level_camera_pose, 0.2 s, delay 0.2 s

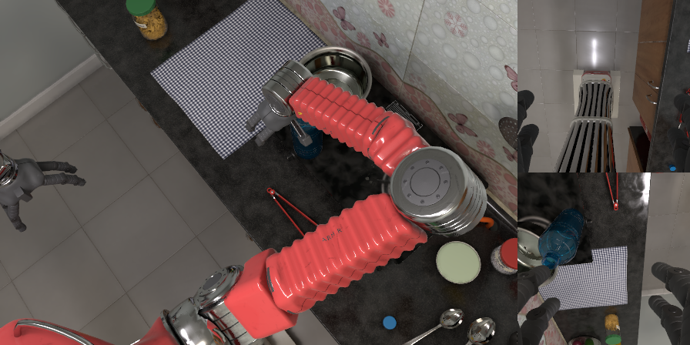R -89 1001 485, -18 96 21, -83 -3 -56, 97, tips 18 -59 149, 18 54 150, -18 54 150, -18 -54 150. L -564 946 312, 0 100 0, 78 0 62, 126, tips 18 74 147, 18 -74 147, -18 -74 147, -18 74 147. Camera 1454, -12 93 34, 99 13 0
R478750371482596521417497444097t500500500i500500500m500500500r500500500 L359737328500600500578500562126t500500500i500500500m500500500r500500500

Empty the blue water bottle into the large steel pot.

R491760370467584543413491451094t500496498i500509497m500509497r500491497
